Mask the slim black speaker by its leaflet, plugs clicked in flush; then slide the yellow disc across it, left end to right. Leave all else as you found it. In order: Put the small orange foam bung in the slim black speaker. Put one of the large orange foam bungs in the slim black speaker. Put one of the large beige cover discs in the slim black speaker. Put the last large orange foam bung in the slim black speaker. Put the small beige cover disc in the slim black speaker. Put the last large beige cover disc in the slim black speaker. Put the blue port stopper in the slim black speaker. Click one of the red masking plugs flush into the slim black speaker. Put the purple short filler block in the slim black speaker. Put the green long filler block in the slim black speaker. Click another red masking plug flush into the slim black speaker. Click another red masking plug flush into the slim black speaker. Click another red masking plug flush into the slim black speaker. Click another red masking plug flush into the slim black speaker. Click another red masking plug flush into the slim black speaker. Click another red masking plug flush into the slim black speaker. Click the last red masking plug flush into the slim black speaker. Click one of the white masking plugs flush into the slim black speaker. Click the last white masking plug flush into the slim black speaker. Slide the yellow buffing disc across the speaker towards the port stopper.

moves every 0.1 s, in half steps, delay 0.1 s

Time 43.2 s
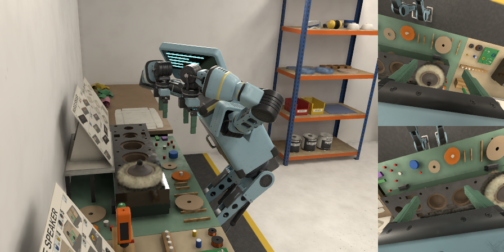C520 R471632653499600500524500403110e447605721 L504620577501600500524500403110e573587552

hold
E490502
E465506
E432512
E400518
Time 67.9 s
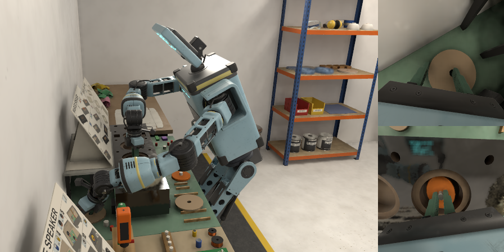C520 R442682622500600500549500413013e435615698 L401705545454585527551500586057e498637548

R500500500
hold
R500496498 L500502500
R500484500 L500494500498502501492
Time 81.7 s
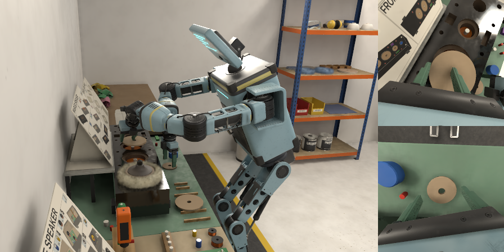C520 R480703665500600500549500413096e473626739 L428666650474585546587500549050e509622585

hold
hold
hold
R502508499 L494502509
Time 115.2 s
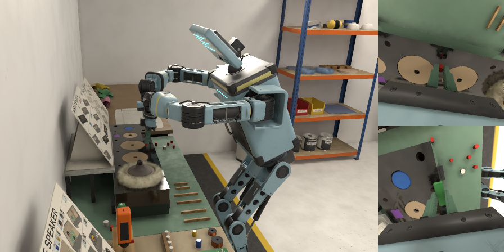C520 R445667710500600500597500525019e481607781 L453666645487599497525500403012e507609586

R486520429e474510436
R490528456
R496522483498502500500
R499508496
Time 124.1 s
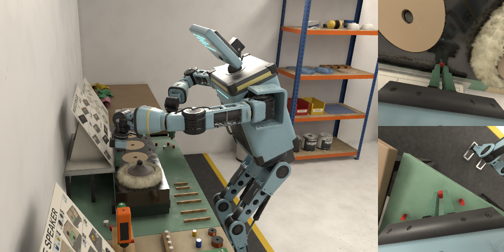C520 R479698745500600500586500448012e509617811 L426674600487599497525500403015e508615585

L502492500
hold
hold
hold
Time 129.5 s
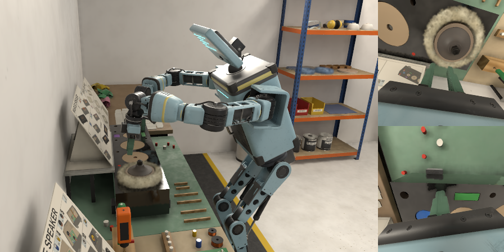C520 R439676712499600500549500413000e479612778 L443648576486599497525500403030e525602560

R502468499
R500474498
hold
hold
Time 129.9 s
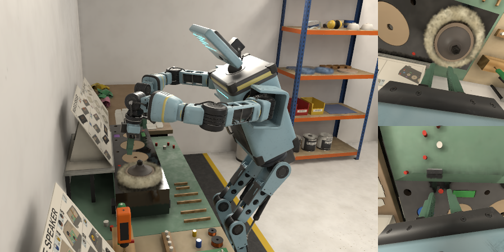C520 R440672712500600500549500413030e479610778 L443648576486599497525500403030e525602560

hold
hold
hold
R524496518
R549494534
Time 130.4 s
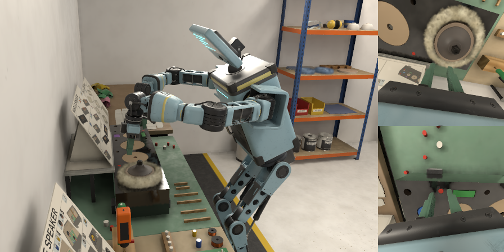C520 R440672712500600500549500413030e479610778 L443648576486599497525500403030e525602560

R567498549e538494565
R578506553500500500497e545496568
R580520554e550506567
R576536553e551512561
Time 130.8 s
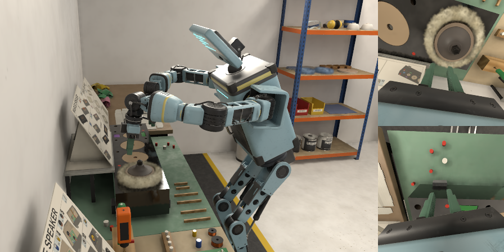C520 R453671722499600500549500413027e487609791 L443648576486599497525500403030e525602560

R569554549
R560564541
R548578532
R535586525
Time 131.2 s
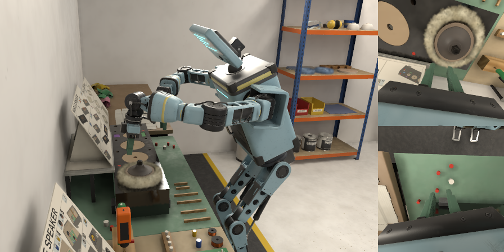C520 R468682732500600500549500413027e498613802 L443648576486599497525500403030e525602560

R523580516
R510564509
R503536503
R500512500
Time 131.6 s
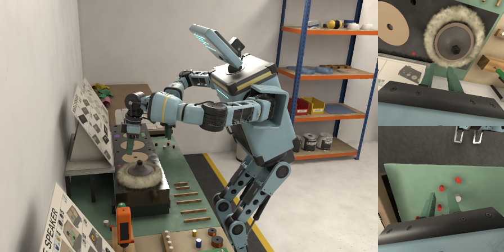C520 R474699736500600500549500413027e500619804 L443648576486599497525500403030e525602560

hold
hold
R502508499
R503516497e493500494
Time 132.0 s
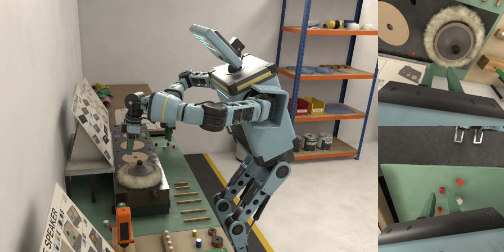C520 R474700736500600500549500413027e500620804 L443648576486599497525500403030e525602560

R500520498
R500518500
R502516500
hold
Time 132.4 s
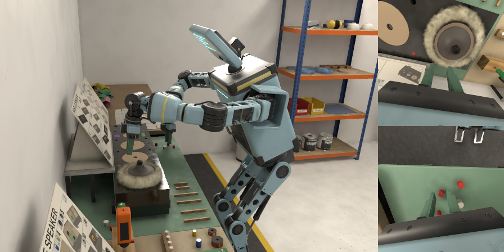C520 R474705735500600500549500413027e499620803 L443648576486599497525500403030e525602560

R500502500
R500502500500500500473
hold
hold
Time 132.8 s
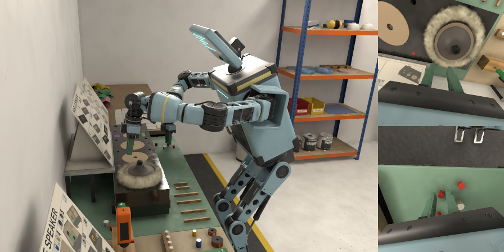C520 R474705735500600500549500413016e499621803 L443648576486599497525500403030e525602560

hold
R498494500
R496472493
R492448484
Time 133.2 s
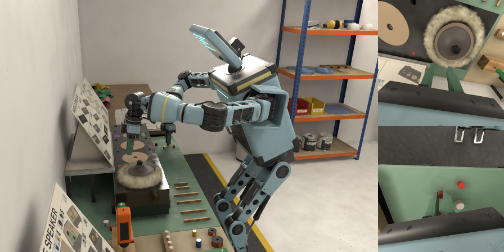C520 R474704735500600500549500413012e499621803 L443648576486599497525500403030e525602560

R485430468
R478420454
R473420442e458472461
R468426437e452470450
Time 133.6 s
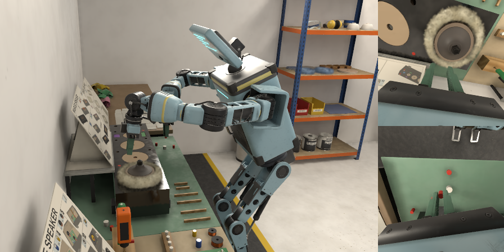C520 R470689727500600500549500413012e496617800 L443648576486599497525500403030e525602560

R465430432
R465434430
R464442426
R461448423
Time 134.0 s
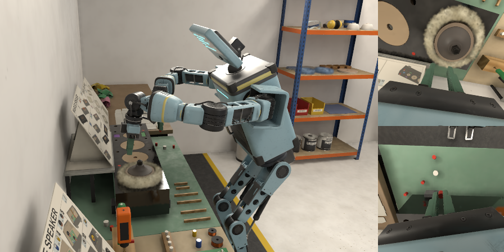C520 R463674712500600500549500413012e485611788 L443648576486599497525500403030e525602560

R458458418
R455472413e463484415
R455488411e466490408
R457504414e474500412
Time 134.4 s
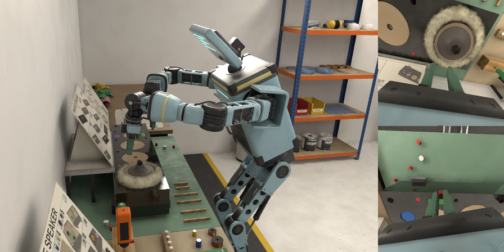C520 R453666694500600500549500413012e476608770 L443648576486599497525500403030e525602560

R468520437
R480532462
R491524486
hold
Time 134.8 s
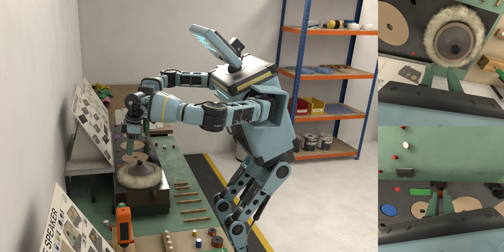C520 R447670682500600500549500413012e472609755 L443648576486599497525500403030e525602560

hold
R500500500
R500502500
R500506500
R500512498
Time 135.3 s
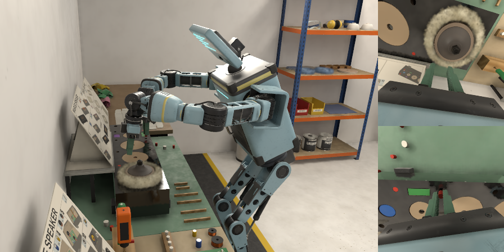C520 R447671682500600500549500413012e472610755 L443648576486599497525500403030e525602560

R499514498
R500512500
R500516500
R500520500
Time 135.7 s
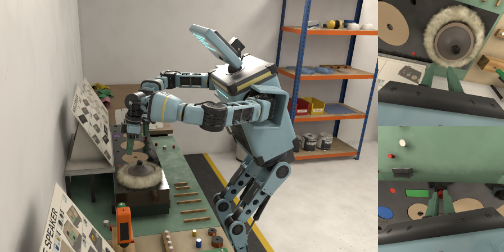C520 R447673682500600500549500413012e472611754 L443648576486599497525500403030e525602560

R500514500
hold
hold
R500504500500500500512
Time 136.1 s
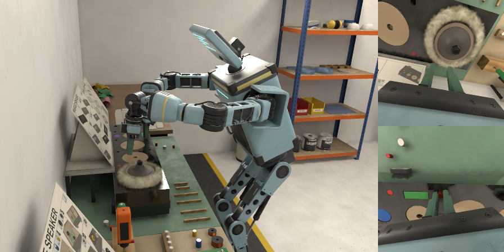C520 R447675682500600500549500413012e472612754 L443648576486599497525500403030e525602560

hold
hold
hold
R500496500
R500480500
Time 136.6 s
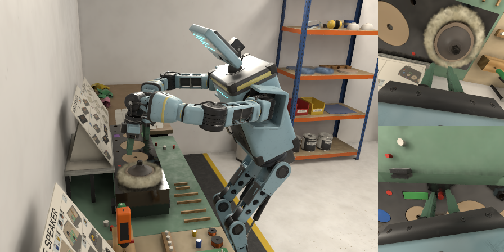C520 R447676682500600500549500413024e472613754 L443648576486599497525500403030e525602560

R500466500
R500476500
R500492502
hold
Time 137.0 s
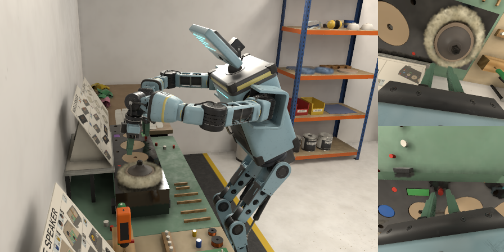C520 R447671682500600500549500413024e472610755 L443648576486599497525500403030e525602560

R498500500500500500476
hold
hold
hold
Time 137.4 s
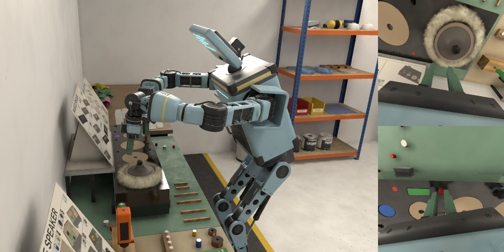C520 R447671682500600500549500413016e472610755 L443648576486599497525500403030e525602560

hold
hold
R500506500
R500520500
R500528500
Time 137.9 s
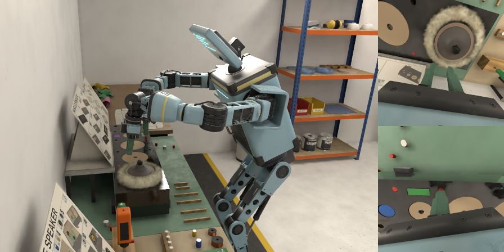C520 R447671682500600500549500413000e472611755 L443648576486599497525500403030e525602560

R502528500
R501528502e500508500
R501526502e500506498
R500526502
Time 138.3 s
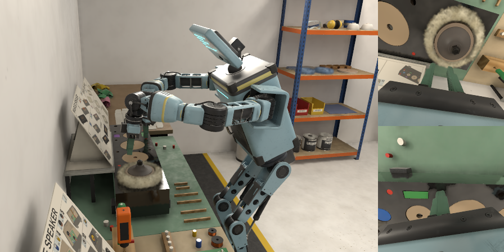C520 R447675682499600500549500413000e472613754 L443648576486599497525500403030e525602560

R500520502500500498500
R500506502500500498530
R501480502
R501466502
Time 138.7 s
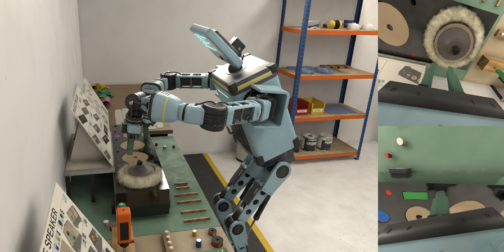C520 R447676681500600500549500413000e472613754 L443648576486599497525500403030e525602560

R500474500
hold
hold
R500500500
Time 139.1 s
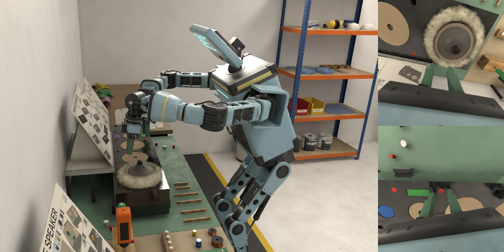C520 R447672682500600500549500413030e472611755 L443648576486599497525500403030e525602560

hold
hold
hold
hold
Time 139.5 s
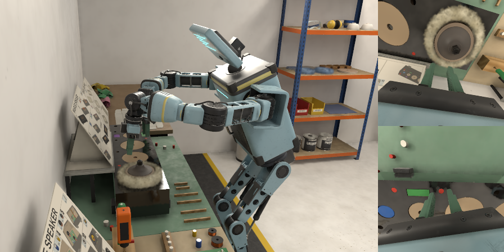C520 R447672682500600500549500413030e472611755 L443648576486599497525500403030e525602560

R518496521
R536494546
R550496565e518492572
R557502573500500500497e523494577
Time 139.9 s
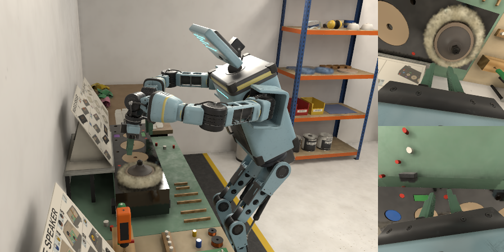C520 R452671688500600500549500413030e473610760 L443648576486599497525500403030e525602560

R561516574e530502583
R559530573
R555538571
R556548569
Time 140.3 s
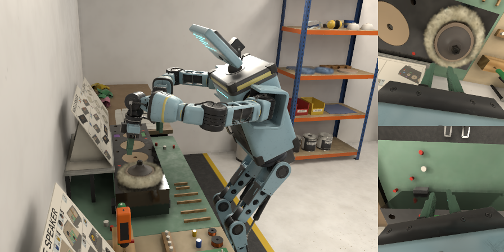C520 R465675704499600499549500413027e480611778 L443648576486599497525500403030e525602560

R552554566
R549558561
R548564559
R543568553
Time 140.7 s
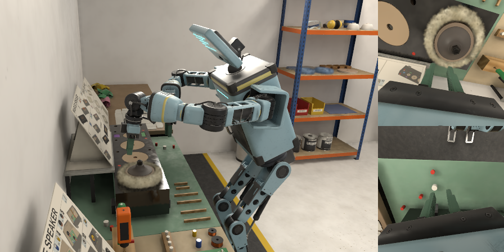C520 R476687718500600500549500413027e488616792 L443648576486599497525500403030e525602560

R532566540e527518527
R519556525
R507530512
R503510503
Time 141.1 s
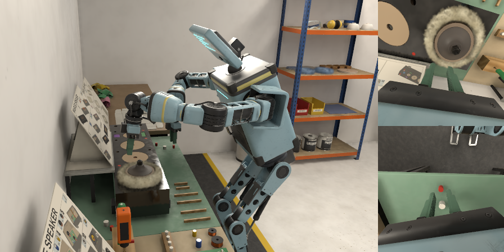C520 R482700726500600500549500413027e495620798 L443648576486599497525500403030e525602560

hold
hold
R502508500
R502516499
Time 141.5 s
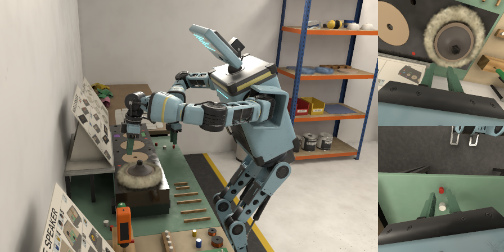C520 R483700726500600500549500413027e495621799 L443648576486599497525500403030e525602560

R502520499
R500520500
R500514500
R500508500
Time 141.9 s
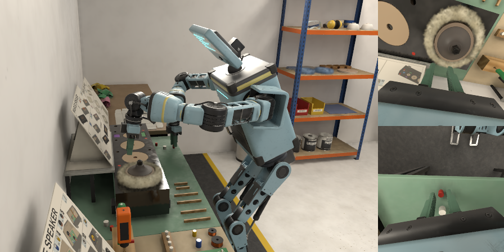C520 R483705726500600500549500413027e495623798 L443648576486599497525500403030e525602560

hold
hold
R500500500500502500473
hold
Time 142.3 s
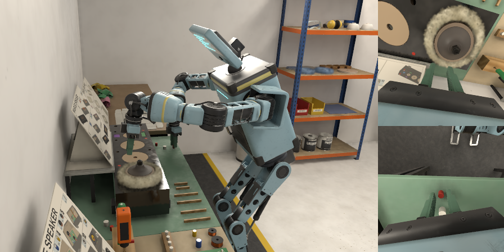C520 R483705726500600500549500413027e495623798 L443648576486599497525500403030e525602560

hold
hold
R498494500
R496470493
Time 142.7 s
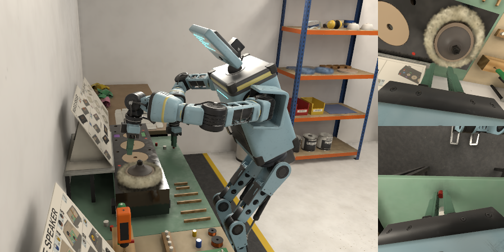C520 R483705726500600500548500412012e495623798 L443648576486599497525500403030e525602560

R490444481
R482424463
R474416446e461466458
R468418437e453462446
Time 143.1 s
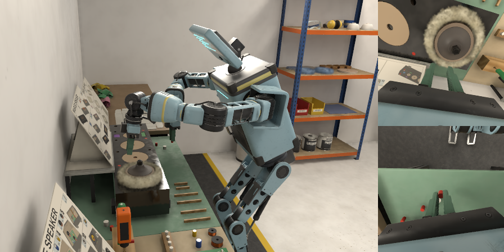C520 R480692720500600500548500412012e492620796 L443648576486599497525500403030e525602560

R463422432
R462428427
R461432423500498500500
R457440420
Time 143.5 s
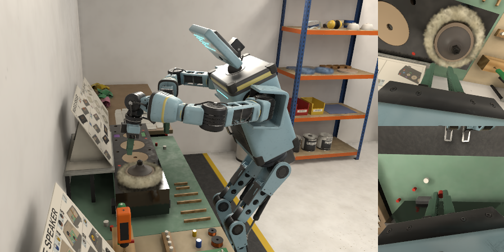C520 R472675705500600500548500412012e482613783 L443648576486599497525500403030e525602560

R456448418
R461464423
R466480434
R480492462e490490463
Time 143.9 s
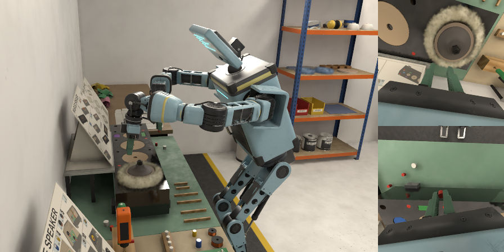C520 R463666688500600500549500413012e475608766 L443648576486599497525500403030e525602560

hold
hold
hold
B501500500
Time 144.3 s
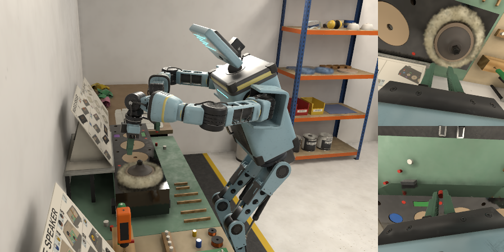C520 R462665685500600500549500413012e474607761 L443648576486599497525500403030e525602560

B508504500
B520511500
B533518500
B543523500
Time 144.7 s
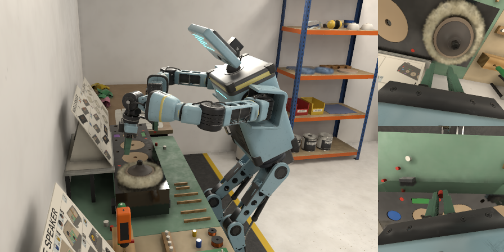C520 R458665681499600499549500413012e470607759 L439647573486599496524500403030e522602557

B548526499
B548527499
B544524500
B535519500
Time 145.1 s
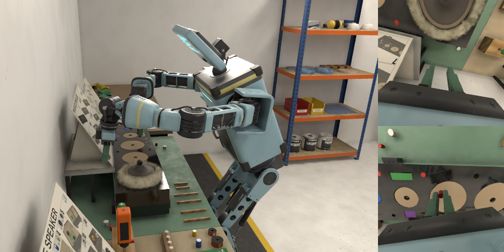C520 R439665665500600500548500413012e454607743 L421648556486599497524500403030e505602542

B523512500
hold
hold
hold
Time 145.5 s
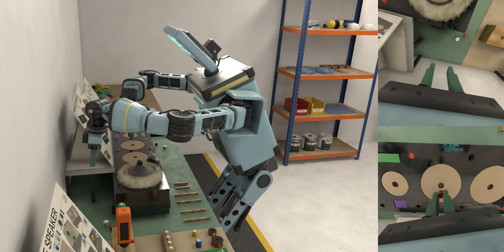C520 R432665658500600500549500413012e444607735 L413649550487599497524500403030e495602534

hold
hold
hold
hold
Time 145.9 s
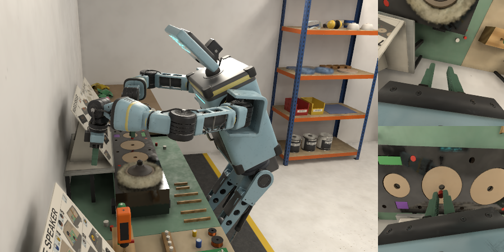C520 R433665659500600500549500413012e445607736 L414648551486599497524500403030e496602535

hold
hold
hold
R484498474500508500500 L514510483501490494500
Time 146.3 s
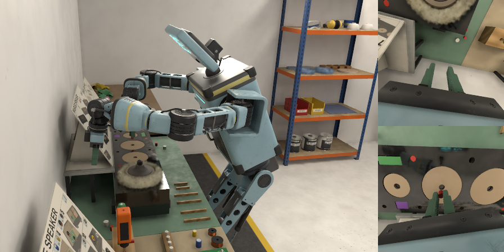C520 R433665659500600500549500413012e445607736 L414648551486599497524500403030e496602534

R466496445500518500500 L529522466503478488500
R456496424500524500500 L538546451506470485500
R451498419500526500500 L543568448508468485497
R454502425500524500500 L542582450508468485500
